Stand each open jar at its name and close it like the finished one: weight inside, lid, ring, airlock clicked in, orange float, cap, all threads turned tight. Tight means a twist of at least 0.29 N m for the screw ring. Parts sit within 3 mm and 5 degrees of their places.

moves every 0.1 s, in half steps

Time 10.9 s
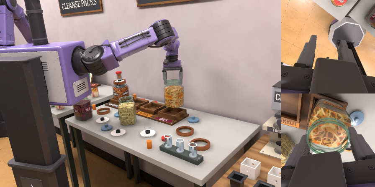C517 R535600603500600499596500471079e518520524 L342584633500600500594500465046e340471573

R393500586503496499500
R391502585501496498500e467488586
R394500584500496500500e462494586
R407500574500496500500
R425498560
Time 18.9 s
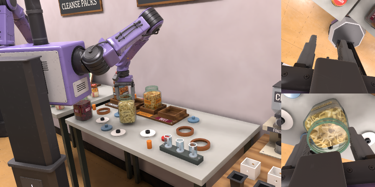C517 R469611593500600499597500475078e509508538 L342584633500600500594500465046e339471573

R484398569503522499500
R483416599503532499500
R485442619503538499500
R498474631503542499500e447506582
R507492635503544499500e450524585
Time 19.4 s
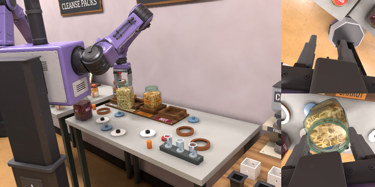C517 R466598613500600498588499453078e499503548 L341584633500600500594500465046e340471573

R521502632503544499500
R532504626503544499500
R545506622503544499500
R551504617503544499500e456566569
R554504600503538497500
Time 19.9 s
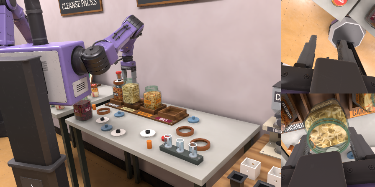C517 R475602645499600499565499424078e488514566 L342584633500600500594500465046e340471573

R548502576503530499500
R532496543503518499500
R515492517
hold
R499488497
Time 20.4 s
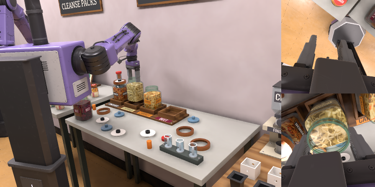C517 R480603652500600500556500417078e484522572 L342584633500600500594500465046e340471573

hold
R500494500
R500510500
R501526498
R499536497
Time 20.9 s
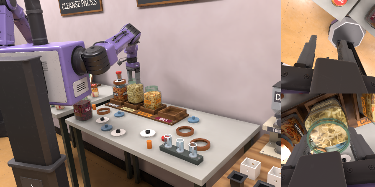C517 R480607653500600500556500417078e483523573 L342584633500600500594500465046e339471573

R502536496
R499526497
R499522497
R498506499
hold
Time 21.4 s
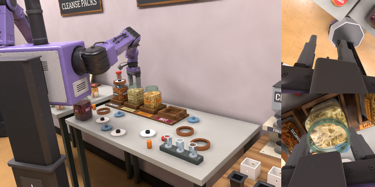C517 R480613653500600500556500417078e483527574 L342584633500600500594500465046e339471573

hold
R499500497500500500515
hold
hold
hold
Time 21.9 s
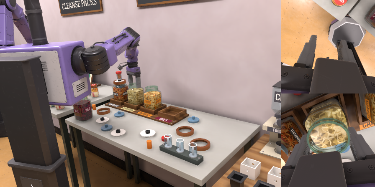C517 R480613653500600500556500417078e483528574 L341584633500600500594500465046e339471573

hold
hold
hold
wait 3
R500484500
R498460499
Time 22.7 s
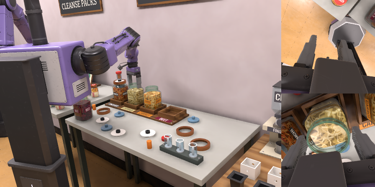C517 R480613652500600500556500417093e483527574 L341584633500600500594500465046e339471573

R487436495500498500500
R467422486500496500500e506446481
R437430474500492500500e502440479
R409454462500488500500e496440479
R391482455500486500500e486450488
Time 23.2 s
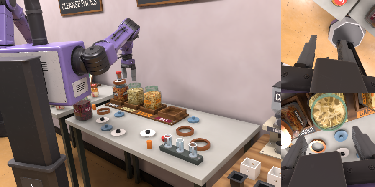C517 R473599650500600500559500419093e483516570 L342584633500600500594500465046e339471573

R384500452498486499500e479460493
R381506453497486501500
R384510452499486502500
R384510452499486502500
R384510452500486500500
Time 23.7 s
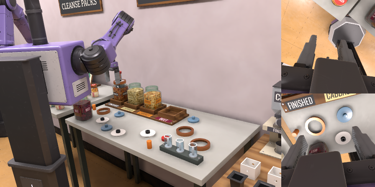C517 R447600639500600500567500426093e476507570 L341584633500600500594500465046e340471573

R382510451500486500500e453484509
R382510451500486500500
R382510451499486502500
R384510452499486502500
R384510452499484502500e439496512
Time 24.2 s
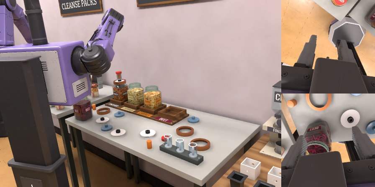C517 R418602627500600500576500435093e464504572 L341584633500600500594500465046e340471573

R384510452500484500500e437502511
R391508455500486500500
R408508462500490500500
R437504474499492502500
R467502486
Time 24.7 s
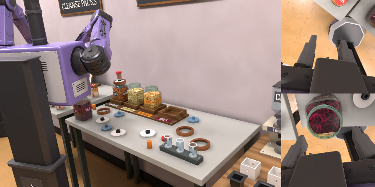C517 R395604618501600500582500443093e451504573 L341584633500600500594500465046e340471573

hold
hold
hold
hold
R508510512
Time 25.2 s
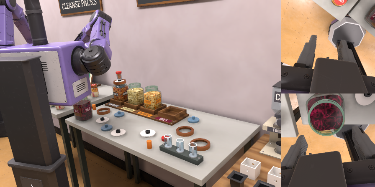C517 R394604617500600500582500443093e450504574 L341584633500600500594500465046e339471573

R518520525
R521540528
R515552521e499536519
R508554512e497536518
R503546503e495528513
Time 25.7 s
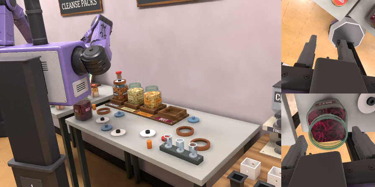C517 R397613622500600499582500443093e450511577 L342584633500600500594500465046e339471573

R502528501e495516507
Re497506503
hold
R500500500500500500474
hold
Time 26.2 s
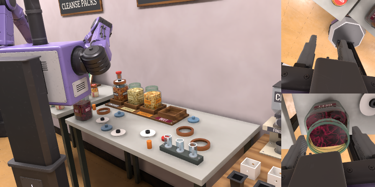C517 R397616622500600500582500443093e450513578 L341584633500600500594500465046e340471573

hold
hold
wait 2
R501472498
R505442493
R518408482e535438469
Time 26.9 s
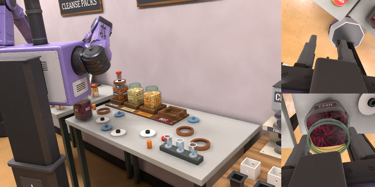C517 R398615622500600499583499444079e450511577 L341584633500600500594500465046e339471573

R537388463502502501500e553424455
R558396444503504499500e569420444
R576416432e577424434
R590444425502504501500
R598462426
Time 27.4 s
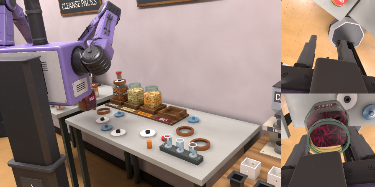C517 R411595610500600500581500442079e465494565 L341584633500600500594500465046e339471573

R602476427500504500500e584460429
R605486429501504498500e584472427
R610494433500506500500
R614498439
R615500446500504500500e581500419
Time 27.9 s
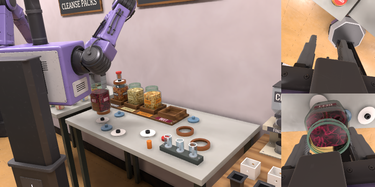C517 R435594595500600500579500439079e484488549 L341584633500600500594500465046e339471573

R618502451500504500500e579512418
R619504458500506500500e578520417
R620504465e572526415
R624504473500504500500e568532415
R625504480500504500500e560538417
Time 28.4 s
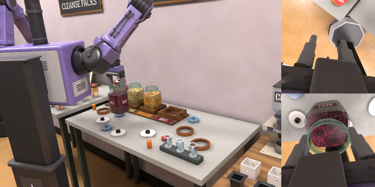C517 R462596586500600500577500437079e501492530 L342584633500600500594500465046e339471573

R626504489500506500500e556542423
R625504496e545544432
R626502505501506498500e538544444
R627502512
R627502518501506498500
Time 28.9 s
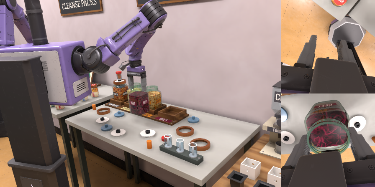C517 R490599585500600499575499434079e511502516 L342584633500600500594500465046e339471573

R625502523
R624502530502504501500e520536499
R622502535503504499500e517536511
R619500541503504499500e513532527
R616500544501504498500e507526540
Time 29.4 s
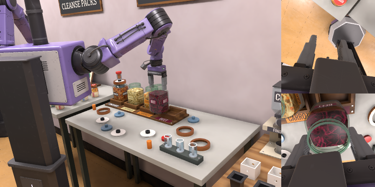C517 R517602592500600500573500432079e516510517 L342584633500600500594500465046e339471573

R601496544501504498500
R580494537501504498500
R547490524
R520488510
hold
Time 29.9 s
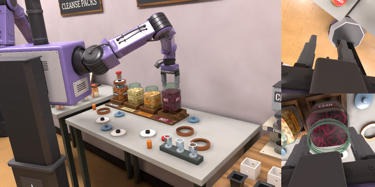C517 R534603599500600500572500430079e516513524 L342584633500600500594500465046e339471573

hold
hold
hold
hold
hold
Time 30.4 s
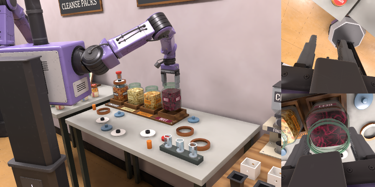C517 R534603599500600500572500430079e516513524 L342584633500600500594500465046e339471573

R496488498
hold
hold
R498490499
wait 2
R498510499500498500500
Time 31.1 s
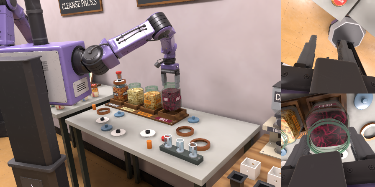C517 R534602599500600500572500430079e516513524 L342584633500600500594500465046e339471573

R498528499500496500500
R498540499
R498538499
R496528498
R497520497e504514506
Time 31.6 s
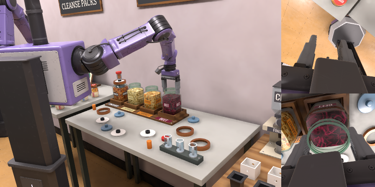C517 R534611599500600500573500431079e516516527 L342584633500600500594500465046e339471573

R499506497
hold
hold
hold
R496492498
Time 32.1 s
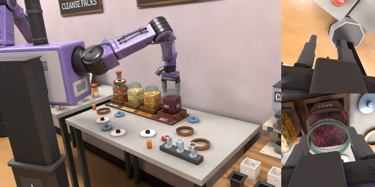C517 R534613599500600500573500431079e517518527 L342584633500600500594500465046e339471573

hold
R498498499500500500514
hold
hold
hold
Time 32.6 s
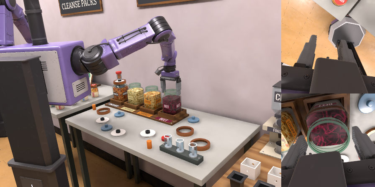C517 R533613599500600500573500431093e517517527 L341584633500600500594500465046e340471573

hold
hold
R499486497
R499460497
R508436492
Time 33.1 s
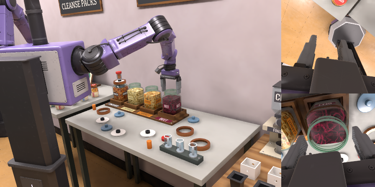C517 R534609599500600500573500431093e517516526 L342584633500600500594500465046e340471573

R525426480500496500500
R550440462500492500500e509498447
R576468443500486500500e516518442
R592504430498484499460e519536445
R595534427498484499460
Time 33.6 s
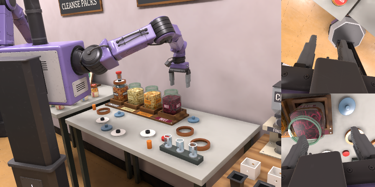C517 R545600590500600501578501437088e519517515 L341584633500600500594500465046e339470573

R584562433498486499460
R567586448500488500484
R548606463
R527618481499496497500
R512616492e504540538
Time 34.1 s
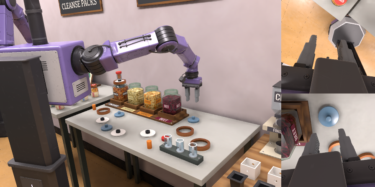C517 R560622579500600500582500443041e521527515 L342584633500600500594500465046e339471573

R502600501
R499572502
R497538503
hold
hold
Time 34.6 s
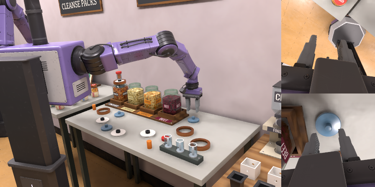C517 R560634579500600500583499443041e521532521 L342584633500600500594500465046e339471573

hold
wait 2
R500500500
R502502501
hold
hold
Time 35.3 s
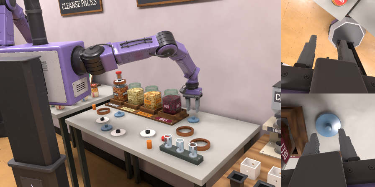C517 R560634579500600500582500443041e521532521 L341584633500600500594500465046e340471573

hold
hold
R501522498
R501546498
R501560498
R500556500502500501500
